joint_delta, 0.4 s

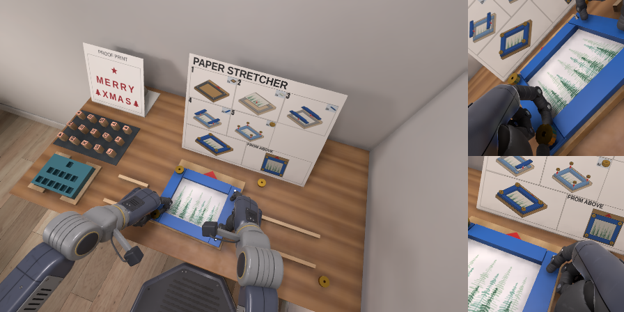R joints -9 -12 -4 100 14 -46 17, 407 -59 846, 1 43 -90, 100 -3 0, 44, tips 16 7 123, 15 89 124, 6 43 74, -10 40 66, -22 39 59. L joints 2 -25 -10 111 1 -49 -9, 338 129 833, 0 0 -100, -97 25 0, 8, tips 9 -30 107, 27 -62 108, 7 -45 70, -10 -41 62, -22 -40 56. Torso joints 686. Base. Camera 261 -104 1470, 45 12 -88, 33 -94 4

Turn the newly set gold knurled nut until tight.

R499499500490499502498504t496497500i499500500m500500500r500500500l500500500 L500501500499501499499499t495500500i504499499m500500499r500500500l501500499 B500500500
